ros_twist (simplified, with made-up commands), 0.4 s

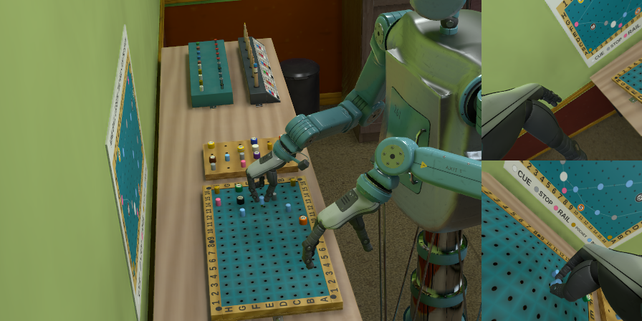R 413 -244 84, 6 -2 -100, 96 -26 6, 4, tips 15 32 125, 16 57 126, 6 45 63. L 416 344 328, 0 0 -100, -100 0 0, 96, tips 15 12 123, 21 -106 124, 4 -106 125. Base. Camera 815 1382 1189, -18 -84 -51, -97 25 -6

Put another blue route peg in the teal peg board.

right_twist: {linear: {x: -0.001, y: 0.107, z: -0.040}, angular: {x: 0.00, y: 0.00, z: 0.00}}
right_gripper: {position: 0.000}
right_thumb: {thumb_x: 0.000, thumb_y: 0.000, thumb_z: 0.000}
right_index: {index_x: 0.000, index_y: 0.000, index_z: 0.000}
right_middle: {middle_x: 0.000, middle_y: 0.000, middle_z: 0.000}
left_twist: {linear: {x: 0.000, y: 0.000, z: 0.000}, angular: {x: 0.00, y: 0.00, z: 0.00}}
left_gripper: {position: 0.096}
left_thumb: {thumb_x: 0.000, thumb_y: 0.000, thumb_z: 0.000}
left_index: {index_x: 0.000, index_y: 0.000, index_z: 0.000}
left_middle: {middle_x: 0.000, middle_y: 0.000, middle_z: 0.000}
cmd_vel: {linear: {x: 0.000, y: 0.000}, angular: {z: 0.000}}
